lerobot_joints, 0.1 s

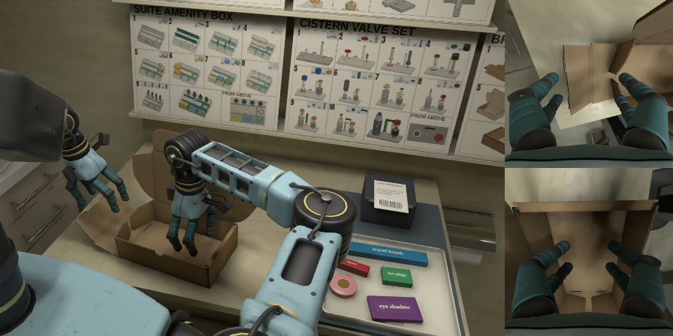R joints 89 16 -89 83 -91 91 75, 492 -19 60, -1 0 -100, -99 16 1, 52, tips 19 -34 131, 19 34 131, -19 34 131, -19 -34 131. L joints 116 50 -118 97 -73 67 -59, 530 214 92, 15 -17 -97, -18 -97 15, 82, tips 19 49 131, 19 -49 131, -19 -49 131, -19 49 131. Torso joints 653. Base. Camera -146 -289 690, 82 18 -55, 24 -97 2
{"right_j1.pos": 89.1, "right_j2.pos": 16.4, "right_j3.pos": -88.6, "right_j4.pos": 82.6, "right_j5.pos": -90.9, "right_j6.pos": 91.0, "right_j7.pos": 75.3, "right_grip.pos": 46, "right_thumb_x.pos": 18.6, "right_thumb_y.pos": -34.0, "right_thumb_z.pos": 131.5, "right_index_x.pos": 18.6, "right_index_y.pos": 34.0, "right_index_z.pos": 131.3, "right_middle_x.pos": -18.6, "right_middle_y.pos": 34.5, "right_middle_z.pos": 131.4, "right_ring_x.pos": -18.6, "right_ring_y.pos": -33.6, "right_ring_z.pos": 131.2, "left_j1.pos": 115.6, "left_j2.pos": 50.2, "left_j3.pos": -118.4, "left_j4.pos": 97.2, "left_j5.pos": -72.9, "left_j6.pos": 67.1, "left_j7.pos": -58.8, "left_grip.pos": 74, "left_thumb_x.pos": 18.9, "left_thumb_y.pos": 49.1, "left_thumb_z.pos": 131.1, "left_index_x.pos": 18.6, "left_index_y.pos": -49.3, "left_index_z.pos": 130.8, "left_middle_x.pos": -18.6, "left_middle_y.pos": -49.2, "left_middle_z.pos": 131.2, "left_ring_x.pos": -18.6, "left_ring_y.pos": 49.1, "left_ring_z.pos": 131.1, "t1.pos": 653.0, "forward.pos": 0.0, "left.pos": 0.0, "turn_left.pos": 0.0}

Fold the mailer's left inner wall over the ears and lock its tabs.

{"right_j1.pos": 85.5, "right_j2.pos": 15.0, "right_j3.pos": -91.2, "right_j4.pos": 81.0, "right_j5.pos": -94.1, "right_j6.pos": 86.8, "right_j7.pos": 75.2, "right_grip.pos": 47, "right_thumb_x.pos": 18.5, "right_thumb_y.pos": -34.2, "right_thumb_z.pos": 131.5, "right_index_x.pos": 18.6, "right_index_y.pos": 35.1, "right_index_z.pos": 130.9, "right_middle_x.pos": -18.6, "right_middle_y.pos": 34.8, "right_middle_z.pos": 131.4, "right_ring_x.pos": -18.6, "right_ring_y.pos": -34.0, "right_ring_z.pos": 131.3, "left_j1.pos": 115.2, "left_j2.pos": 52.4, "left_j3.pos": -118.2, "left_j4.pos": 97.0, "left_j5.pos": -72.5, "left_j6.pos": 67.0, "left_j7.pos": -61.1, "left_grip.pos": 74, "left_thumb_x.pos": 18.8, "left_thumb_y.pos": 49.3, "left_thumb_z.pos": 131.1, "left_index_x.pos": 18.6, "left_index_y.pos": -49.7, "left_index_z.pos": 130.7, "left_middle_x.pos": -18.6, "left_middle_y.pos": -49.6, "left_middle_z.pos": 131.1, "left_ring_x.pos": -18.6, "left_ring_y.pos": 49.5, "left_ring_z.pos": 131.1, "t1.pos": 653.1, "forward.pos": -0.1, "left.pos": -0.1, "turn_left.pos": 0.0}
